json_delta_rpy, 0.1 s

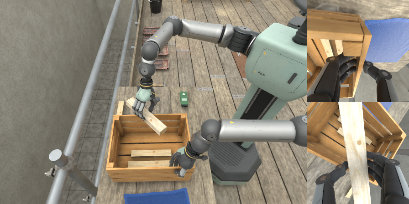R 633 -354 286, 31 22 -93, 95 -7 30, 40, tips 0 -30 145, 23 27 146, 0 27 147, -23 27 147. L 695 -80 187, 30 -15 -94, 66 75 9, 4, tips 0 12 144, 23 -9 146, 0 -9 146, -23 -9 146. Camera 963 72 1039, -42 -47 -78, -72 69 -2

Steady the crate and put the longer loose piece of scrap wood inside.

{"right": {"position": {"x": 14.9, "y": 15.7, "z": -8.2}, "rotation": {"roll": -0.2, "pitch": 1.5, "yaw": 3.4}, "grip": 0.20}, "left": {"grip": 0.00}}
